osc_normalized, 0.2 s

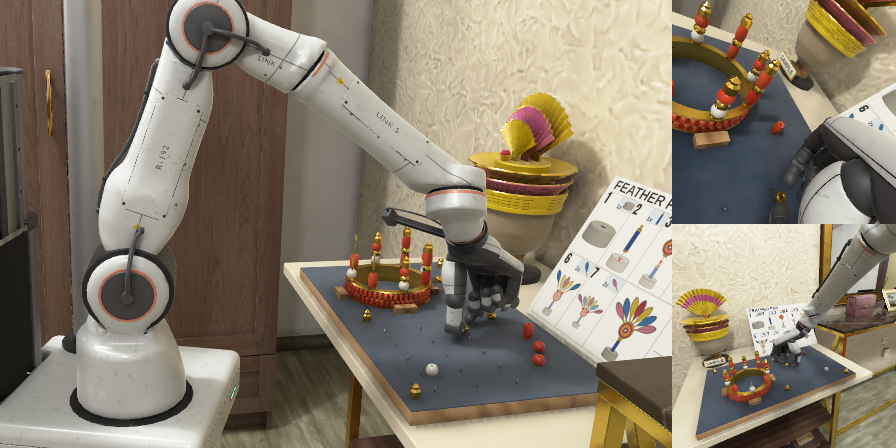R 555 224 25, 3 -3 -100, 49 87 -1, 12, tips 24 43 155, 25 90 156, 9 62 105, -14 57 93, -30 56 84. Camera 378 -963 527, -4 96 -27, 100 6 6

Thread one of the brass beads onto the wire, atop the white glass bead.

[0.000, 0.001, -0.005, 0.000, 0.000, 0.000, 0.83, 0.000, 0.000, 0.000, 0.000, 0.000, 0.000, 0.000, 0.000, 0.000, 0.000, 0.000, 0.000, 0.000, 0.000, 0.000]
